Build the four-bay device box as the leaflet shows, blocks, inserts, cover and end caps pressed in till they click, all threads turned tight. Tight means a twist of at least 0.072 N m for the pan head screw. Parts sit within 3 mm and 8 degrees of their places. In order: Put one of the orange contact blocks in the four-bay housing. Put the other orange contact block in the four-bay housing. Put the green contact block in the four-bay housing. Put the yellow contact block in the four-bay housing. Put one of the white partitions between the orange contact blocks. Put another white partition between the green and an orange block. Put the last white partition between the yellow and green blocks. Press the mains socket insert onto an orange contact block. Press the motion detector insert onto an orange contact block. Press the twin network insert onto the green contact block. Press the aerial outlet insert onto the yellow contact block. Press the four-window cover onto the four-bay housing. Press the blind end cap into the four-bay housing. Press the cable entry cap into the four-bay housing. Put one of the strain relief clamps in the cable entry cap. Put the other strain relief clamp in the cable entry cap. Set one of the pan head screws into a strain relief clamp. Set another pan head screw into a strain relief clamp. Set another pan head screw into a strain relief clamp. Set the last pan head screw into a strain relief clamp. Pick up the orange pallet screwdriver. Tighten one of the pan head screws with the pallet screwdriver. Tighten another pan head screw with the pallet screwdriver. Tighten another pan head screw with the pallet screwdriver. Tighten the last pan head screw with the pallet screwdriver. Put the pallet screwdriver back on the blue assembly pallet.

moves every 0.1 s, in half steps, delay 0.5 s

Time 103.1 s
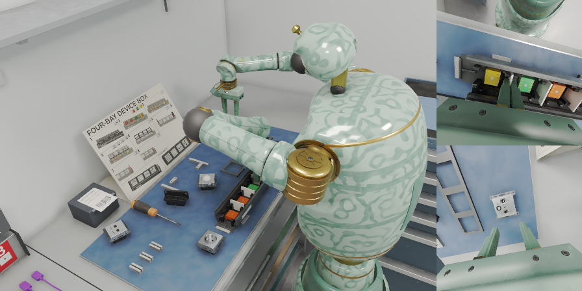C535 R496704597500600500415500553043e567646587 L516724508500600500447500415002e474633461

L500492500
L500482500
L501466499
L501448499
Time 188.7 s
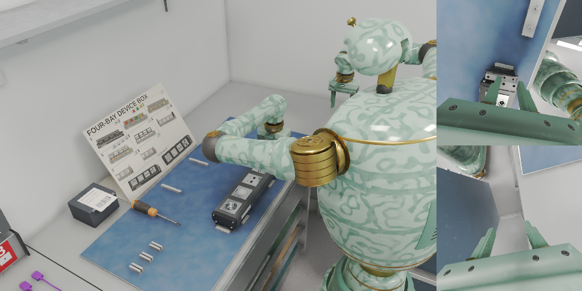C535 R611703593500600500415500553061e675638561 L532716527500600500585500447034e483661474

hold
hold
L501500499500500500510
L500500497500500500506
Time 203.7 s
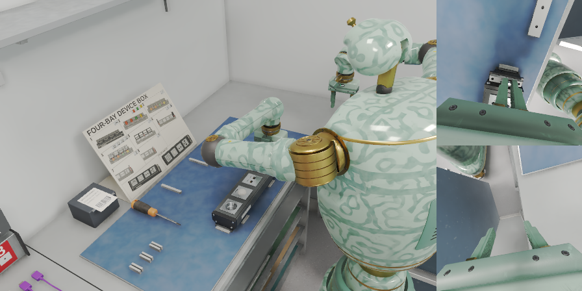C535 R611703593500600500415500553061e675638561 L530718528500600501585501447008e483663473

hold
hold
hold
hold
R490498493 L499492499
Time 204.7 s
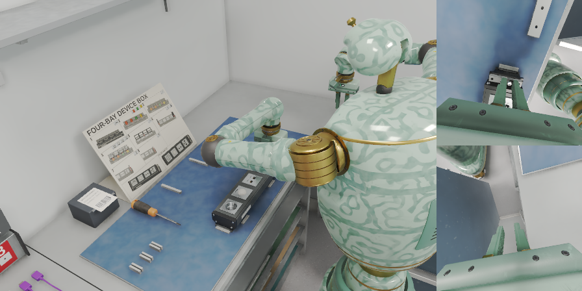C535 R611703593500600500415500553022e675638561 L530718528500600502584501447013e483663472

R397504438 L456436459
R399512440 L434450436
R400524441 L420474422
R401534443 L413490417
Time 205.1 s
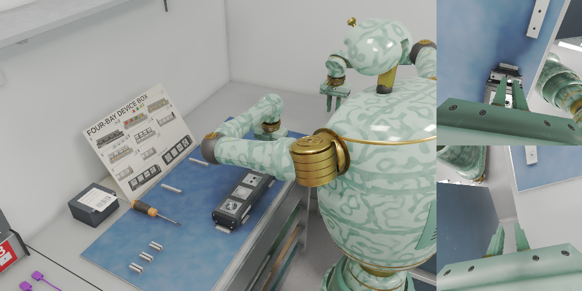C535 R601703587500600500415500553022e668638564 L530715528500600502585501447013e482661473

R418534451 L413498417
R442530464 L416500417497500500500
R466518480 L416500417
R486508491 L414502416
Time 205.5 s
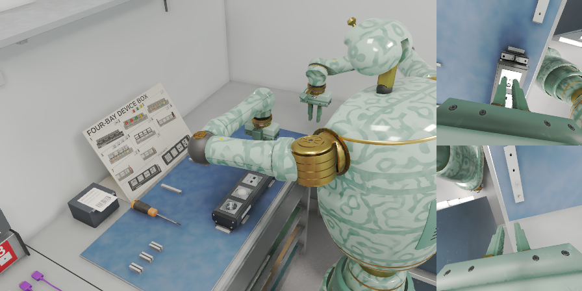C535 R577705573501600500416500554022e650639568 L519704518500600502585501447013e474654464

L416500417497500500500
L419500420
L430500432
L449500452
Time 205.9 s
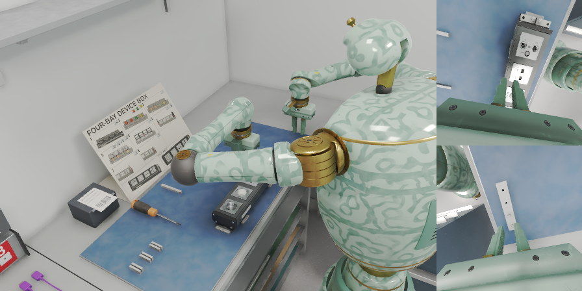C535 R561712564501600500416501554022e633644567 L501703501500600502585501447013e465653441

L472500472
L489498489
hold
hold
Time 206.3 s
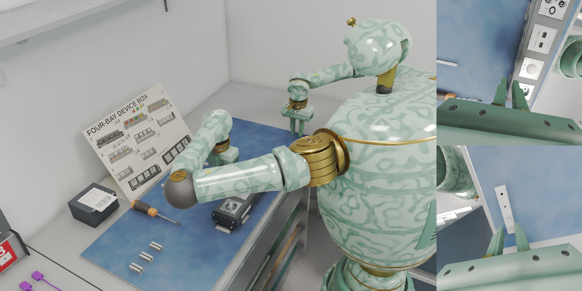C535 R560713564500600500416500554022e631645567 L483703485500600501585500447013e464651417

hold
hold
hold
L503500500
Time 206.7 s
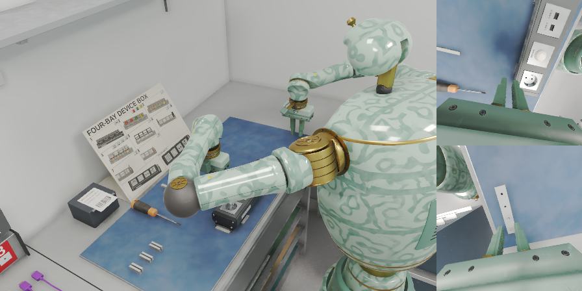C535 R560713564500600500416500554022e631645567 L478703480500600500584500447013e465649409

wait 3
R501516496500498500500
R503534494
R501544496499498501500
R500540497
R501532499
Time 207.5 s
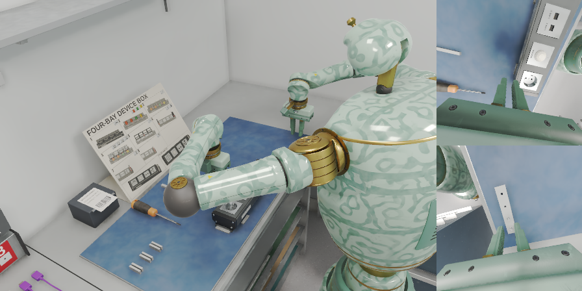C535 R560713564500600500416500554022e631645567 L478704480500600500585500447013e465649409

R501522499
hold
R500502500
hold
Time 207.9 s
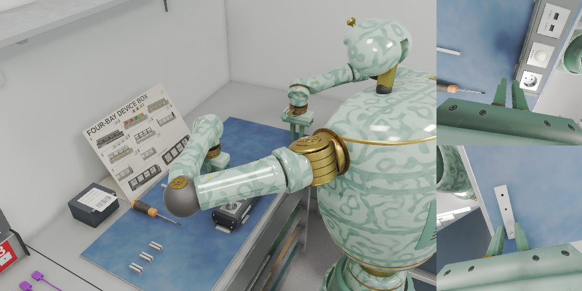C535 R560720563500600500415500553022e631648567 L478704480500600500585500447013e465649409

hold
R501500499500500500478
hold
hold
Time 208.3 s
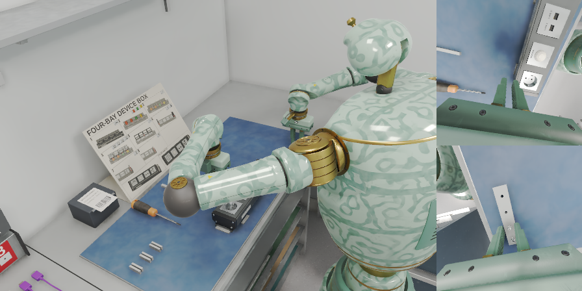C535 R560724563500600500415500553022e630652566 L478704480500600500585500447013e465649409

hold
R500496500
R500486500
R500470500
R500446500
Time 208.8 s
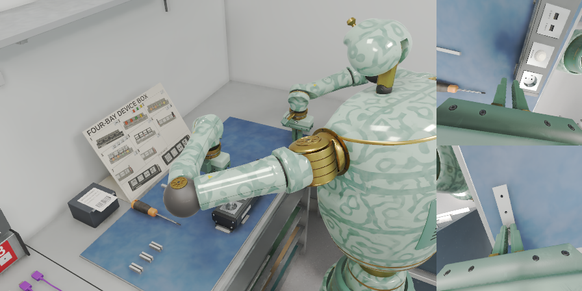C535 R560724563500600500415500553007e630652566 L478704480500600500585500447013e465649409

R499428499
R483432486
R463448471
R435464451
R414478436
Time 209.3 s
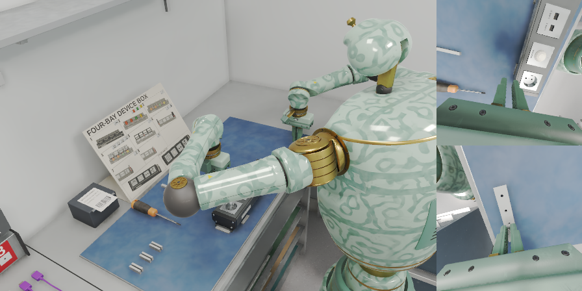C535 R560720563500600500415500553007e631650567 L478704480500600500585500447013e465649409

R404494426
R406504424
R409512427
R413514431501502501500
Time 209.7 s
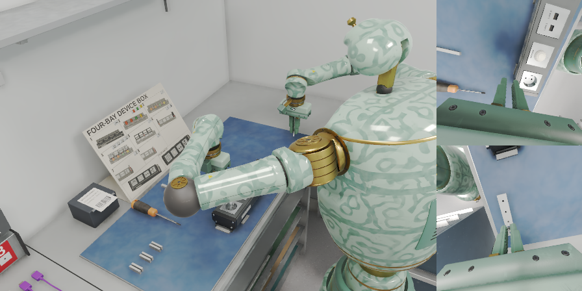C535 R555707559500600500415500553007e628642567 L478704480500600500585500447013e465649409

R430514446
R455512463
R479508481
hold
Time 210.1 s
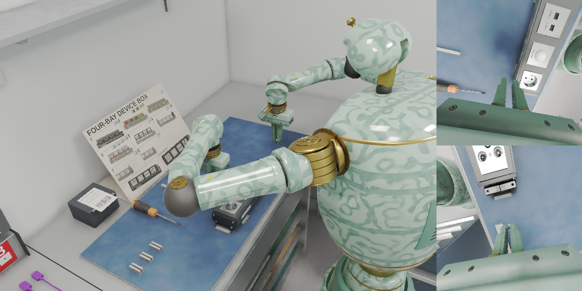C535 R536706544501600500415501553007e608642560 L478704480500600500585500447013e465649409

hold
R501498501
hold
hold
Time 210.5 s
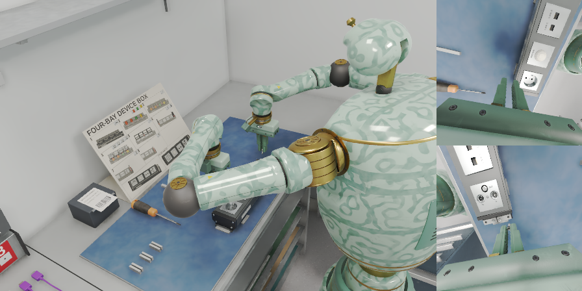C535 R523709534501600500415501553007e593644550 L478704480500600500585500447013e465649409

hold
R501498501
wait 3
R499508493499498499500
R494516486497498494500
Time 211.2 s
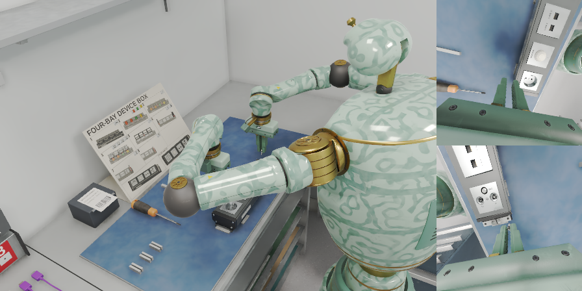C535 R522709534500600500416500553007e592645549 L478704480500600500585500447013e465649409

R494516486
R497514491
R503510497499500499500
R504508501
R504506501500500500500
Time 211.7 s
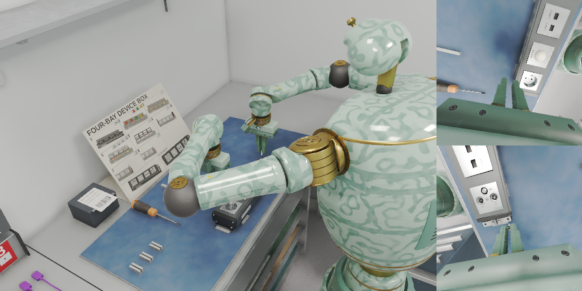C535 R522710534501600499415501553007e592645549 L478704480500600500585500447013e465649409

R503506500
R503506500
R500508500
R500512500
